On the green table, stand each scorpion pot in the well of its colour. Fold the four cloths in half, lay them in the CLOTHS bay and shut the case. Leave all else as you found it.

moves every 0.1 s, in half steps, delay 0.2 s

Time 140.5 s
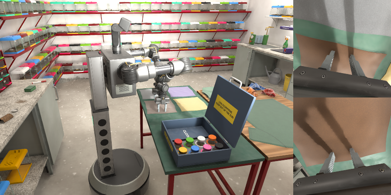C525 R530700610500600500599500512046e562592574 L524700657500600500599500512045e512594704

hold
hold
R500504500
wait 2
R500504500500500500493 L500506500500500500494
hold
L498504500
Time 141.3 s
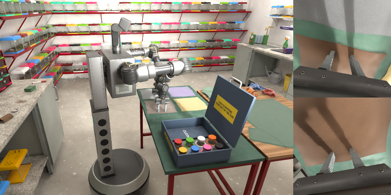C525 R530700610500600500599500512046e562592574 L524700657500600500599500512045e512594704

hold
R500506500500500500494 L500506500500500500493
hold
R500504500500500500492 L500504500500500500493
hold
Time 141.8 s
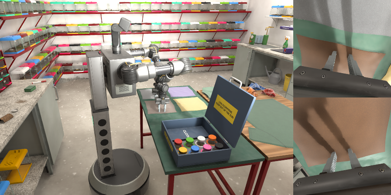C525 R529700610500600500599500512034e562592574 L524700657500600501599500512034e512594704

R502506500500500500494 L502506500498500500494
hold
R502504500500500500493 L502506500500500500492
L502504500
R502506499500500500493 L502506500500500500494
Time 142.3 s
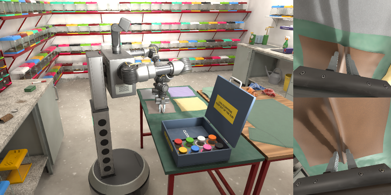C525 R529700610500600500599500512018e562592574 L524700657500600500599500512017e512594704

hold
R500504500500500500496 L500504500500500500495
hold
R502506499500500500495 L500506500
hold
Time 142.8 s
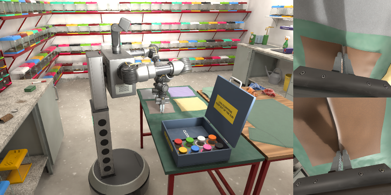C525 R529700610500600500599500512006e562592574 L524700657500600500599500512004e512594704

hold
R500504500 L500506500500500500495
hold
hold
R500506500
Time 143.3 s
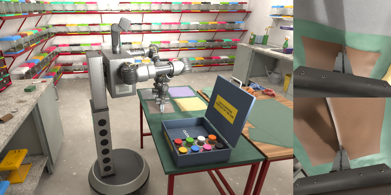C525 R529700610500600500599500512002e562592574 L524700657500600501599499512002e512594704

L500504500
hold
R500504498 L500506500
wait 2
R500498500 L500498500
R500490500 L500490500
R500478500 L500478502
R500468500 L500468502
R500460500 L500460500
R500456498 L500458500
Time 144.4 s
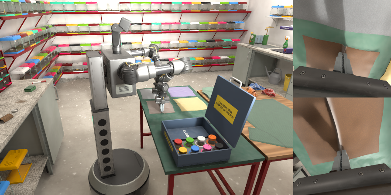C525 R529697610500600500599500512002e562589574 L524697657500600500599500512002e511591705

R500452498 L500452500
R500448500 L500448500
R500444500e494446492 L500444500
R498442500e495444488 L498442500
R500440500e493444486 L500440502
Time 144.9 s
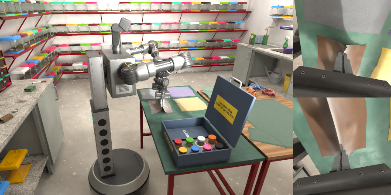C525 R530686610500600500599500512002e561579571 L524686657500600500599500512002e509582706

R500440500e491446486 L500440502
R500440498e489446485 L500440500
R500440498e488448483 L500440500
R500440498e486450482 L500440500
R500438500e486450480 L500440500
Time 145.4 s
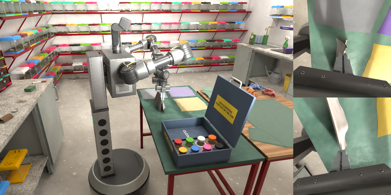C525 R530670610500600500599500512002e558565568 L524671657500600500599499512002e506570707

R498440500e484450482 L500440500
R498444500 L500442502
R500450500 L500450502
R500456500 L500458502
R500468500 L500468500
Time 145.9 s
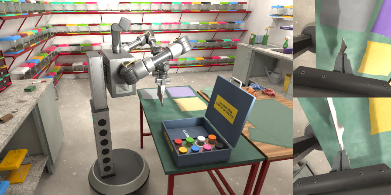C525 R529656609500600500599500512002e555553563 L524656657501600500599499512002e501559707

R500480500 L500478500
R500490498 L502488500
hold
L500500500
R500500500
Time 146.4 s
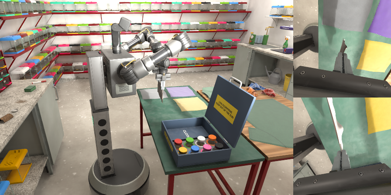C525 R529649609500600500599500512002e553550561 L524649657500600500599500512002e499555707

hold
hold
hold
hold
hold
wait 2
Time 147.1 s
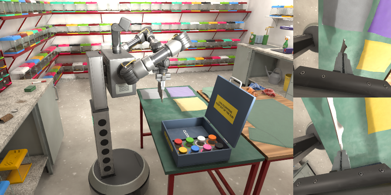C525 R529649610500600500599500512002e553550561 L524650657500600500599500512002e499555707

hold
B502500500
B512500500
B528500500
B542500500
B548500500
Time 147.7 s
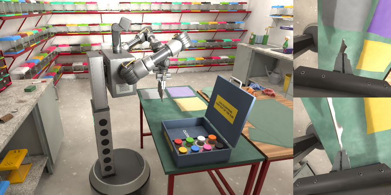C525 R533649611501600500599499512002e558550563 L527649658501600501599499512002e504555709

B546500500
B534500500
B516500500
L487494495500500498500 B504500497
B499500489
